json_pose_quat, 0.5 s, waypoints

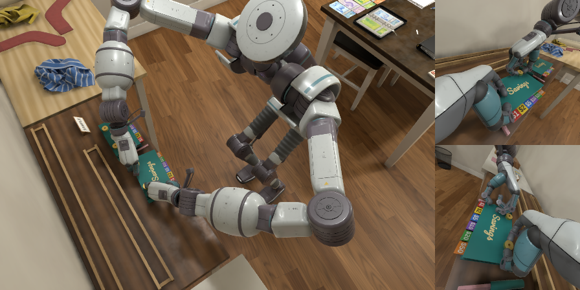R 716 -101 27, -2 -1 -100, 41 91 -2, 9, tips 24 36 133, 27 75 134, 9 56 79. L 665 30 25, -35 -53 -77, -84 55 1, 8, tips 24 -38 133, 26 -79 136, 8 -55 92. Camera 874 633 1218, -34 -43 -83, -80 60 1
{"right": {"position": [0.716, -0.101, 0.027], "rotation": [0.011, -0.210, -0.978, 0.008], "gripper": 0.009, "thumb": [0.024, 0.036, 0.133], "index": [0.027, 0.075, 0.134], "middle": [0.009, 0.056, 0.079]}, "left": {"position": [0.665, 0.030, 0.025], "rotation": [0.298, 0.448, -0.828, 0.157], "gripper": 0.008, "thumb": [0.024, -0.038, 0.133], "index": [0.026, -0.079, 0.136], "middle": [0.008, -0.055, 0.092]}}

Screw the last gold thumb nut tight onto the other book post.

{"right": {"position": [0.715, -0.103, 0.025], "rotation": [0.010, -0.407, -0.913, 0.007], "gripper": 0.000, "thumb": [0.026, 0.045, 0.130], "index": [0.028, 0.067, 0.132], "middle": [0.009, 0.055, 0.079]}, "left": {"position": [0.665, 0.031, 0.019], "rotation": [0.298, 0.446, -0.829, 0.160], "gripper": 0.010, "thumb": [0.020, -0.037, 0.134]}}
